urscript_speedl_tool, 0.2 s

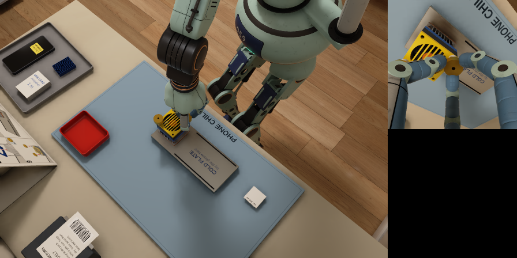R -24 773 432, 0 100 0, 83 0 -55, 18, tips 0 -17 146, 16 8 146, -14 8 145. Base. Camera 888, -1 89 46, 100 1 0

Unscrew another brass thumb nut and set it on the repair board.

speedl(in_tool([0.001, -0.001, 0.000, 0.00, 0.00, -2.19]), a=5)
rq_move(249)
set_thumb([0.000, 0.000, 0.000])
set_index([0.002, -0.007, -0.001])
set_middle([-0.002, 0.005, 0.006])
set_base([0.000, 0.000, 0.00])
